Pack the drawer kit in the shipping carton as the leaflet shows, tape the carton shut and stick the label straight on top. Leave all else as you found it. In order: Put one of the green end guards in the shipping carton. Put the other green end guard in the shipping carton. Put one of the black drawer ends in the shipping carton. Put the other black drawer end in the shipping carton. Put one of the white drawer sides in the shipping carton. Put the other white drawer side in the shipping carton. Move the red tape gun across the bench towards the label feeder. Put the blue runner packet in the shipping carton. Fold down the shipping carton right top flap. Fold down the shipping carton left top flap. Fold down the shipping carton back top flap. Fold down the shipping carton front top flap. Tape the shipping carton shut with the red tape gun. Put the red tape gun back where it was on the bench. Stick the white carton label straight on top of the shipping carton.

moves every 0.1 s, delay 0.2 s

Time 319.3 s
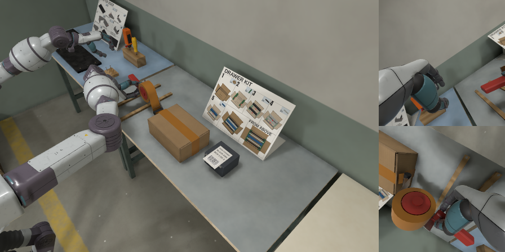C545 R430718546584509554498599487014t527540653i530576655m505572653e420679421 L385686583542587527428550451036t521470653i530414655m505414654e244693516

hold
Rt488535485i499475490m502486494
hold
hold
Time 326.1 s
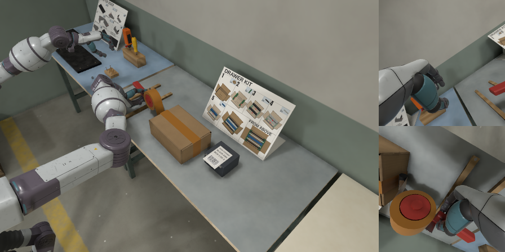C545 R437728541583510556490599496015t521539653i528575654m505573654e427690412 L385686583542587527428550451036t521470653i530414655m505414654e244693516

R512462484512501510500e529489474
R514463481512501510500e528497470
R516465480513500510500e528500467
R518468478513500511500e527502465
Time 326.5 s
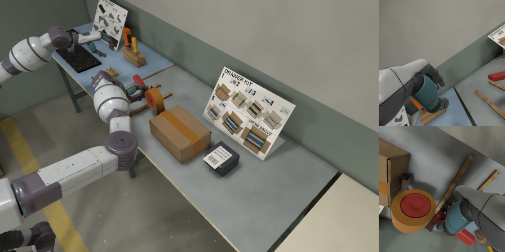C545 R439717536582512556479597510015t523539653i528576654m505572653e436687404 L385686583542587527429550451036t521470653i530414655m505414654e244693516

R518470478513500510500e525504464
R517474479511500509500t491535485m501488494e521504468
R514479483509500507500e516503474
R508487490
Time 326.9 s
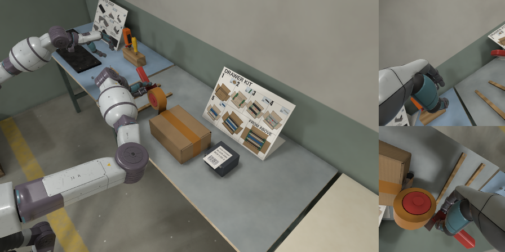C545 R445704528580514558464589528015t524538653i528576654m505571653e447688390 L385686583542587527429550451036t521470653i530414655m505414654e244693516

R503494497501500500500
R499498500
Rt489535485i501473489
hold
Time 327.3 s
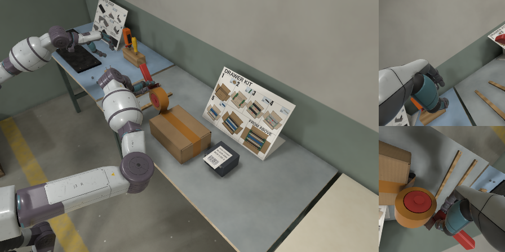C545 R449699524579514559458583536014t525539653i528577655m505571653e451689383 L385686583542587527428550451036t521470653i530414655m505414654e244693516

R496498504
R489495513t488535485i503472489
R482490521
R479483525i502474489
